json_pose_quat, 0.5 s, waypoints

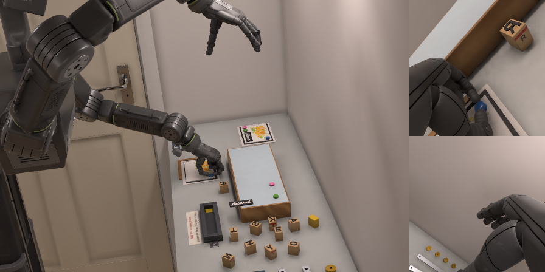R 532 -177 600, 0 0 -100, 100 0 0, 81, tips 13 -10 103, 18 89 104, 3 90 105, -11 90 102, -24 88 86. L 467 299 5, 0 0 -100, -99 12 0, 5, tips 14 -25 91, 15 -49 92, 5 -37 54, -8 -35 48, -18 -34 44. Base. Camera 424 -1541 1114, 2 89 -46, 99 -8 -11
{"right": {"position": [0.532, -0.177, 0.600], "rotation": [0.001, -0.708, -0.707, 0.001], "gripper": 0.081, "thumb": [0.013, -0.010, 0.103], "index": [0.018, 0.089, 0.104], "middle": [0.003, 0.090, 0.105], "ring": [-0.011, 0.090, 0.102], "little": [-0.024, 0.088, 0.086]}, "left": {"position": [0.467, 0.299, 0.005], "rotation": [0.001, -0.664, 0.748, 0.002], "gripper": 0.005, "thumb": [0.014, -0.025, 0.091], "index": [0.015, -0.049, 0.092], "middle": [0.005, -0.037, 0.054], "ring": [-0.008, -0.035, 0.048], "little": [-0.018, -0.034, 0.044]}, "base": [0.000, 0.000, 0.000]}

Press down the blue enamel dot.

{"right": {"position": [0.533, -0.176, 0.600], "rotation": [0.000, -0.708, -0.707, 0.000]}, "left": {"position": [0.467, 0.299, 0.004], "gripper": 0.011, "thumb": [0.015, -0.023, 0.091], "index": [0.014, -0.056, 0.092], "middle": [0.005, -0.037, 0.060], "ring": [-0.008, -0.034, 0.052], "little": [-0.018, -0.033, 0.046]}}
